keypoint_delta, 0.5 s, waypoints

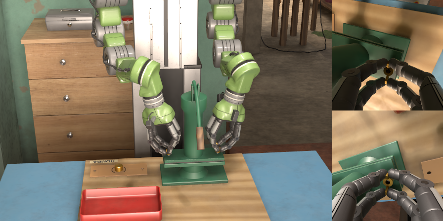R -3 752 1426, 25 97 2, -94 24 24, 0, tips 18 -7 146, 18 8 146, -18 5 145, -18 -10 147. L 151 750 1437, -26 97 -3, 93 25 26, 0, tips 19 8 147, 18 -7 146, -18 -9 147, -18 5 145. Base. Camera 864, 0 40 91, 100 1 0

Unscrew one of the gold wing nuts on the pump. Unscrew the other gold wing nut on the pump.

R498480500504499498496501502t500499500i500502500m500502500r500499500 L503482499502501503494499501t500502500i500499500m500499500r500502500 B500500500
